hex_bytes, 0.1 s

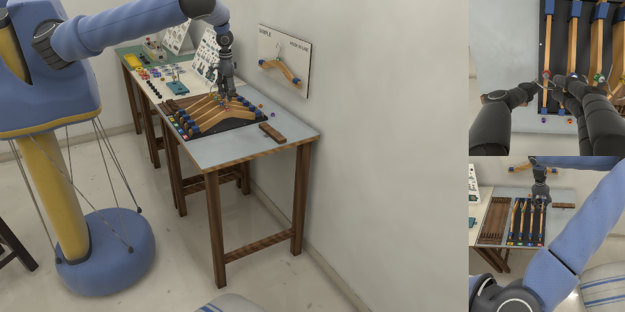R -57 662 1563, 0 100 -1, -43 0 90, 21, tips 0 -22 176, 15 21 179, -15 21 178. Base. Camera 1651, -2 54 84, 100 4 0

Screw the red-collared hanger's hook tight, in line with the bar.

8007EC7FF8057F9A48DE0800800800800800800800800800800800800
